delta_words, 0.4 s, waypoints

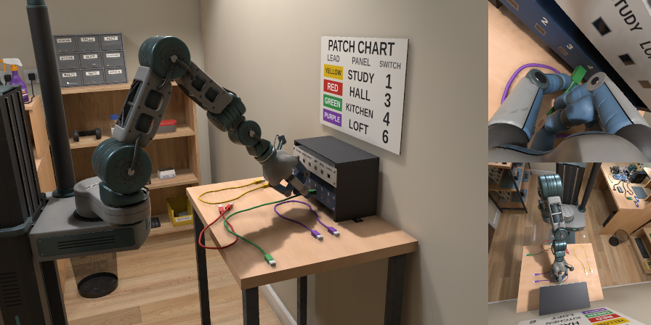R 155 469 1180, 63 75 20, 31 0 -95, 1, tips 0 -10 158, -15 0 130, 0 11 158, 23 0 97. Base. Camera 1372, -1 30 95, 100 4 0

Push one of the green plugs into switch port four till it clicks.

R left 1 up 1 tipaway 0 open 1t500490497i497500497m500505498r501500501 B500500500
